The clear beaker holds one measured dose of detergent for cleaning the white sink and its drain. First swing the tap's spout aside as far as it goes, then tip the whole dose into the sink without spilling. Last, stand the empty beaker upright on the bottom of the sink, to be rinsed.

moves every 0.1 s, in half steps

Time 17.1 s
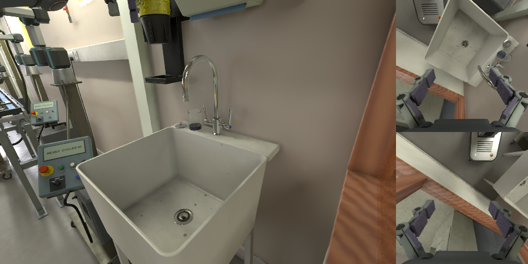C523 R414478221500600500512500599106e343433181 L451475398500600500512500599106e382446430

R496500498 L496498500
R496504498e500504500 L496504500e500504500
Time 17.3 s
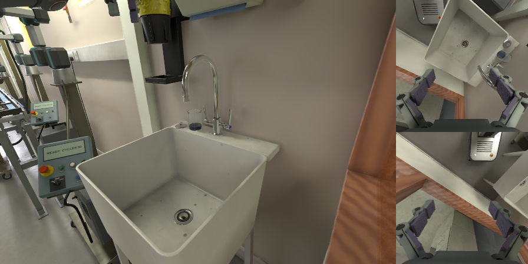C523 R414478221500600500512500599106e344433181 L451475398500600500512500599106e382446430

R496516498e500516500 L496516500e500516500
R496534498e499532502 L497534501e500536500
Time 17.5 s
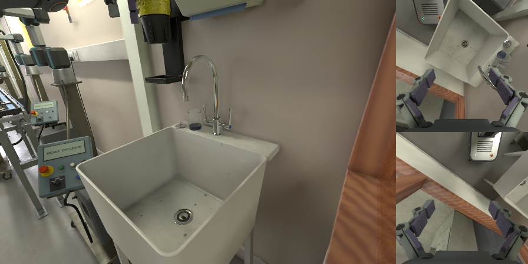C523 R414480221500600500512500599106e344433181 L451476398500600500512500599106e382447430

R497552501e506566492 L497554501e510576503
R497568501e522608480 L497568501e528620503
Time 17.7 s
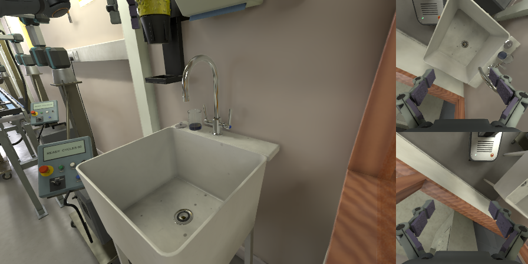C523 R413484221500600500512500599106e344437181 L451481398500600500512500599106e382451430

R497570501e519606481 L496570498e526616502
R498566499e510586489 L496566498e515594501
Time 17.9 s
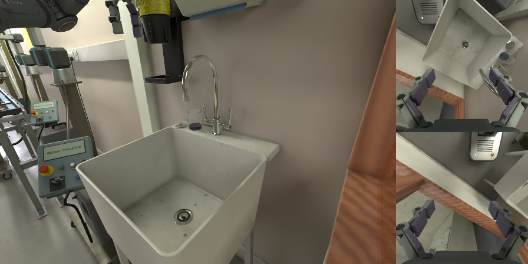C523 R414490221500600500512500599106e346447179 L451486398500600500512500599106e385462430

R496562498e501562498 L496560500e503568499
R495558497e499554502 L493558501e500558500
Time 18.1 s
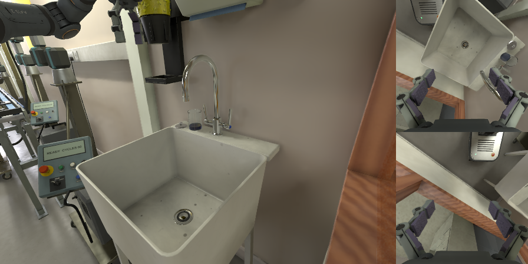C523 R414494221500600500512500599106e346452178 L452491398500600500512500599106e385467430

R494552499e491536509 L492552503e488536501
R494540499e481504519 L495540502e472492497
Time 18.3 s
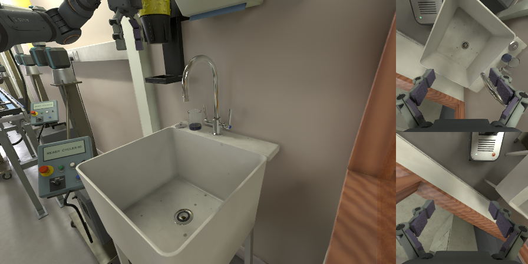C523 R414499221500600500512500599106e346456179 L451495398500600500512500599106e385472430

R496522498e484490519 Le475478496
Re489488512
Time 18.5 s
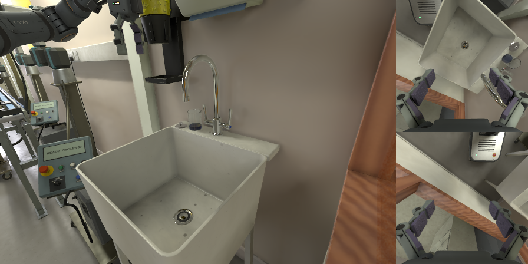C523 R413501221500600500512500599106e344455181 L451497398500600500512500599106e382470430

hold
hold
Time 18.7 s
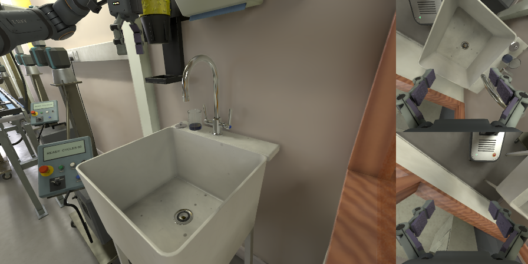C523 R413501221500600500512500599106e343455181 L451497398500600500512500599106e381468430

hold
hold
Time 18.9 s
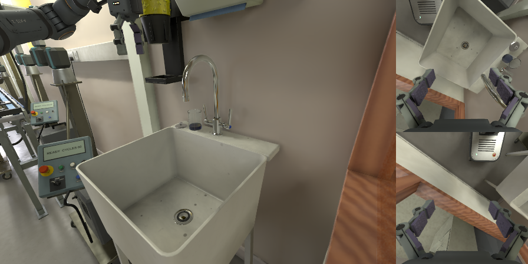C523 R414501221500600500512500599106e343455181 L451497398500600500512500599106e381468430

hold
L497502501501498498500
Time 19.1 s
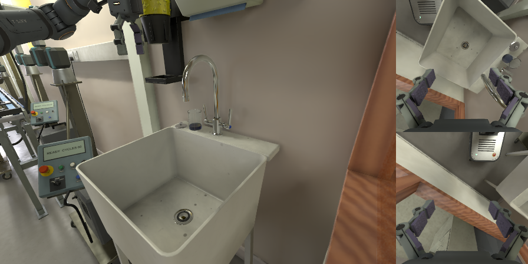C523 R414501221500600500512500599106e344455181 L451497398500600500512500599106e381468430

L504512505504494497500
L517526511510488494500
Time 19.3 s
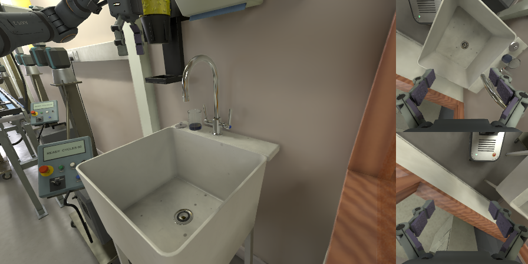C523 R413501221500600500512500599106e344455181 L451498398500600500511500599106e382470430

L530544520514478490500
L543560525521468486500
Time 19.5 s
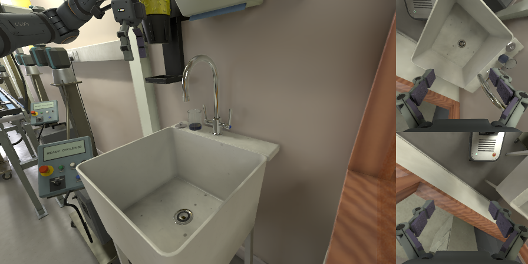C523 R413501221500600500512500599106e344455181 L454502400503600505505495600106e383471430

L554574530525460479500e532578499
L563584531526452471500e537588494
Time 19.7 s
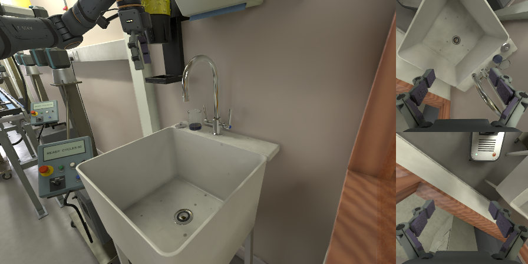C523 R414501221500600500512500599106e344455181 L459508403507599512494488599106e385476430

L568588529527446465500e536614492
L570586525527440458500e532618485
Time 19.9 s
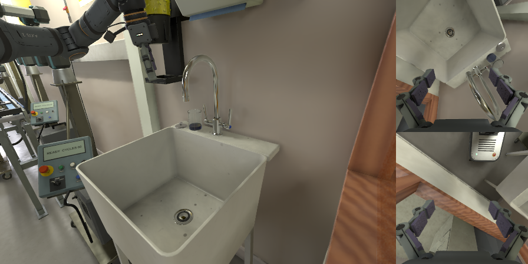C523 R414501221500600500512500599106e343455181 L464515405513597521478483596106e388484430

Re501502498 L566580521525438452500e528618476
L560572515521438448500
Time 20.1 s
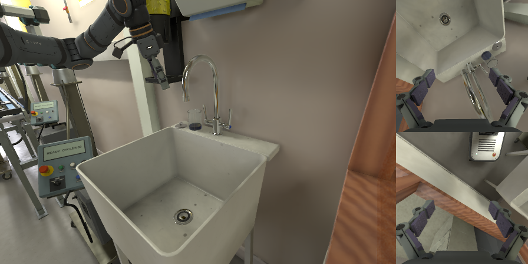C523 R414501221500600500512500599106e344455181 L470521407521593530460480590106e391493428

L552562509517440446500
L542550506513442446500
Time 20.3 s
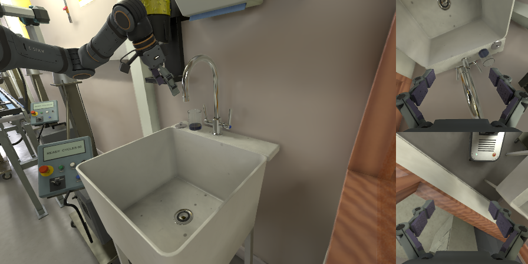C523 R414501221500600500512500599106e344455181 L474526408528588538444483581106e392502426

L530540502511448449500
L520528501507456456500
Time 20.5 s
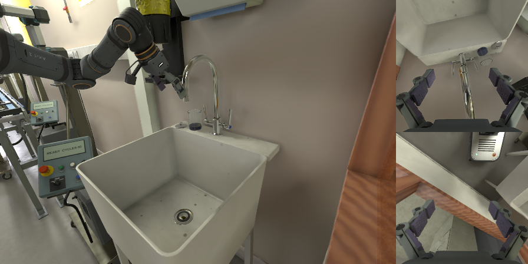C523 R414501221500600500512500599106e343455181 L477530408534583544431490572106e393510423

L511520501505464464500
L506512501502474474500
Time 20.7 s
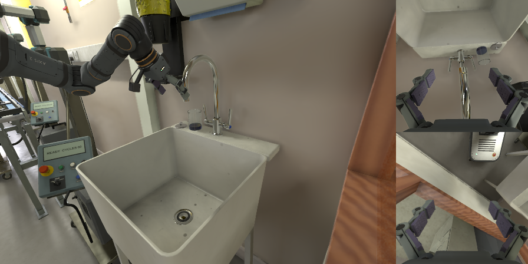C523 R414501221500600500512500599106e343455181 L478531408537579549424496565106e392516420

L502506501502486483500
hold
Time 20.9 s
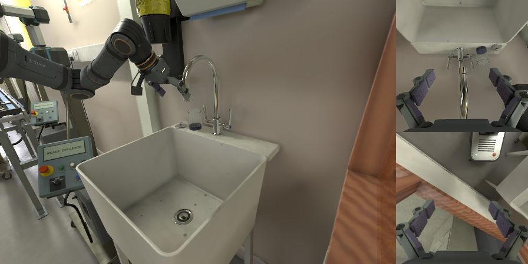C523 R414501221500600500512500599106e343455181 L478532408538577551421499561106e392518419

hold
hold
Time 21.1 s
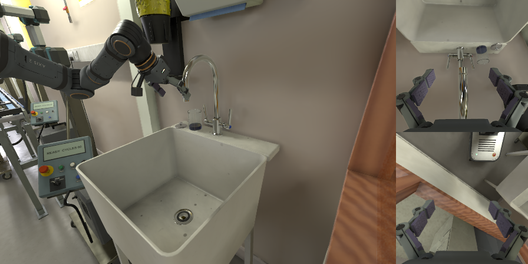C523 R413501221500600500512500599106e343455181 L478532408539577551421500561106e392518419

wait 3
L496496500
hold
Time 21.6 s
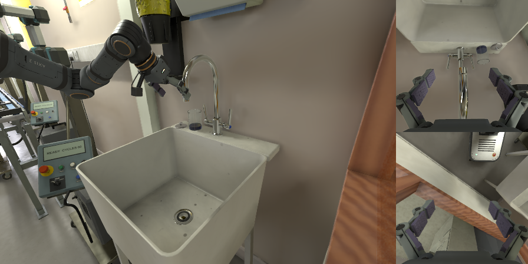C523 R414501221500600500512500599106e343455181 L478532408539577551421500561106e392518419

hold
L495498502
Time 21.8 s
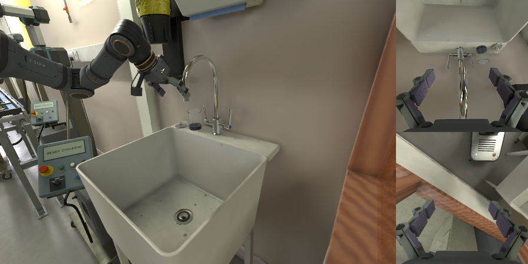C523 R414501221500600500512500599106e343455181 L478532408539577551421500561106e392518419

hold
hold
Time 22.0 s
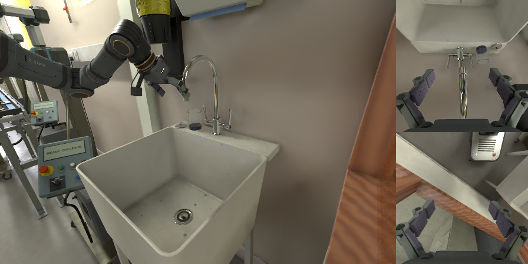C523 R414501221500600500512500599106e343455181 L478532408539577551421500561106e391517420

L499498502500498500460
L505498507502496496460
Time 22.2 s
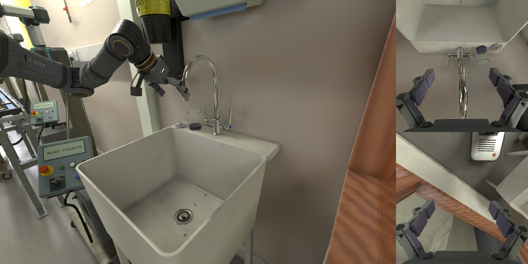C523 R414501221500600500512500599106e343455181 L478532408539577551421500561106e391517420

L514498516505492496460
L525500531511486492500
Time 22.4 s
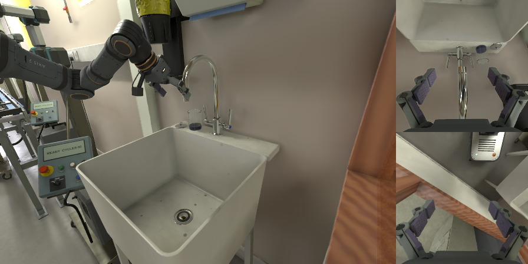C523 R413501221500600500512500599106e343455181 L479532409539576552420500560099e392519418

L531500543514480490460
L536500548517476489460
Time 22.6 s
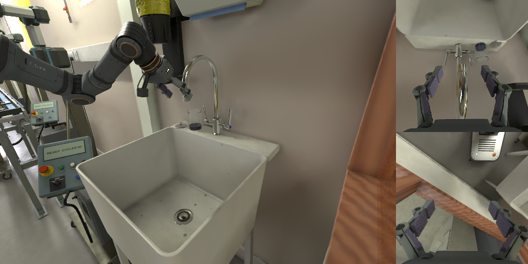C523 R413501221500600500512500599106e343455181 L481532412538574556417500556073e394524414

L537500546519472490460
L539500529515472492500
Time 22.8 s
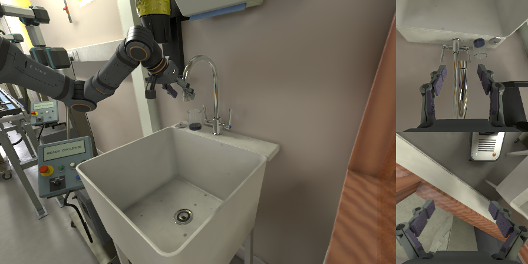C523 R414501221500600500512500599106e343455181 L484532416536570562414500551066e397529409

L545498510514476494500
L549498487509482496500
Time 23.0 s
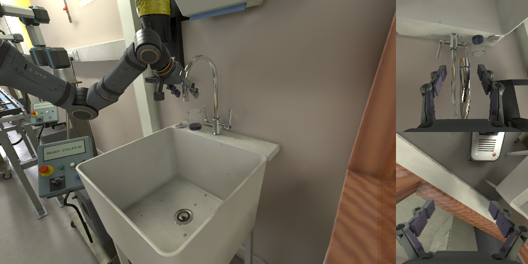C523 R414501221500600500512500599106e343455181 L488532418532567567410500544064e402534401

L556498471507486495500
L568498461507486495500
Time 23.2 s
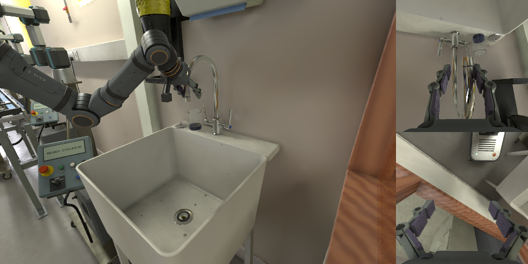C523 R414501221500600500512500599106e343455181 L492532416530566569408500540041e407537392

L583498458509484496500
L598498459509484496500
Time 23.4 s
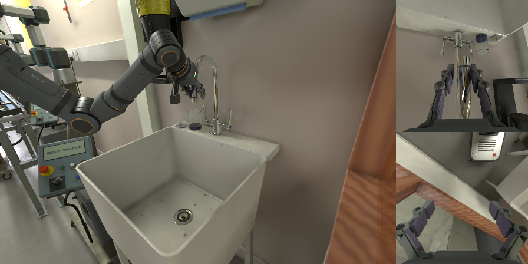C523 R413501221500600500512500599106e343455181 L498532413528564572407500536033e413538383

L607498463511486497500
L612496471511490497500
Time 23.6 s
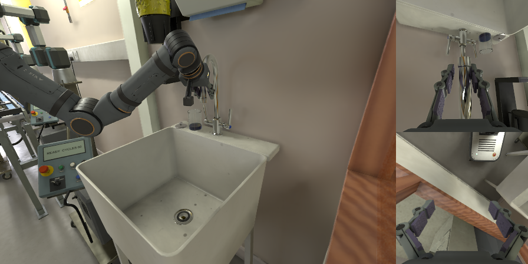C523 R414501221500600500512500599106e343455181 L506532410524562574405500531033e420535373

L613496482512492495500
L610496492512496495500
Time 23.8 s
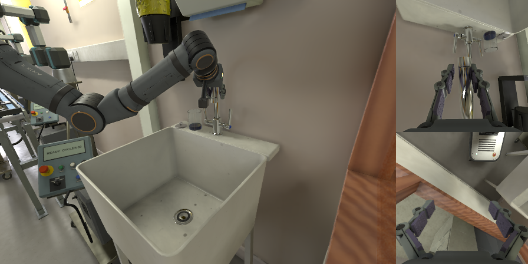C523 R414501221500600500512500599106e343455181 L515532408522560577404499529033e427530367

L603496502
L588496508507504495500
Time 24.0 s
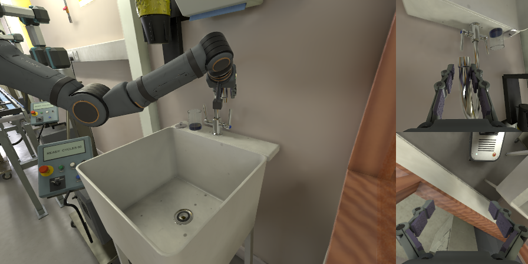C523 R414501221500600500512500599106e343455181 L523532408522557579404499527033e433523364

L574496514
L555498515505506496500
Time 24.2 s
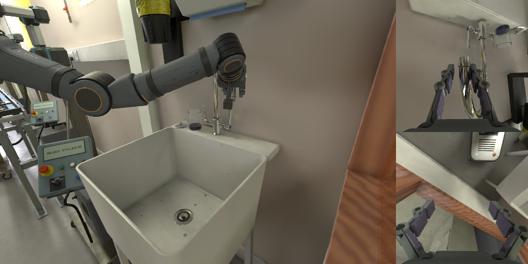C523 R414501221500600500512500599106e343455181 L529532408522556580404499528033e437516362

L540498514
L522498509502504496500
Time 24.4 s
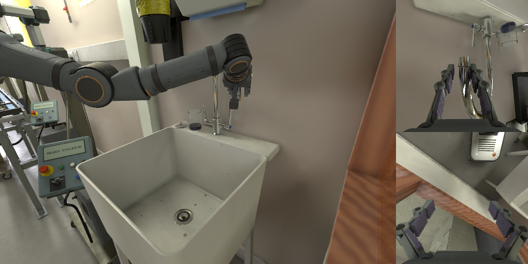C523 R414501221500600500512500599106e343455181 L534532410524554580404499529033e439511362

R496500500
hold
